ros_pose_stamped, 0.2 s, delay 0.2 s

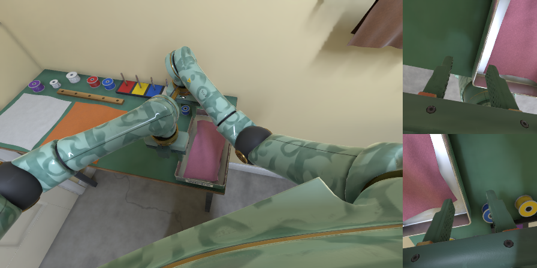R 535 -121 79, 0 0 -100, 55 84 0, 45. L 385 -24 79, 1 0 -100, -53 -85 0, 46. Base. Head -20 57. Camera 119 -24 595, 51 -19 -84, -35 -94 0
right_pose: {position: {x: 0.5350, y: -0.1209, z: 0.0791}, orientation: {x: -0.285, y: -0.959, z: -0.001, w: 0.001}}
right_gripper: {position: 0.0447}
left_pose: {position: {x: 0.3846, y: -0.0241, z: 0.0791}, orientation: {x: 0.961, y: -0.275, z: 0.003, w: 0.001}}
left_gripper: {position: 0.0461}
base: {forward: 0.0000, left: 0.0000, turn_left: 0.000}
head: {pan: -0.354, tilt: 1.001}

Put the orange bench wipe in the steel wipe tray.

right_pose: {position: {x: 0.5351, y: -0.1204, z: 0.0790}, orientation: {x: -0.285, y: -0.959, z: 0.000, w: 0.002}}
left_pose: {position: {x: 0.3848, y: -0.0233, z: 0.0791}, orientation: {x: 0.961, y: -0.275, z: 0.003, w: 0.001}}
base: {forward: 0.0250, left: 0.0416, turn_left: 0.000}
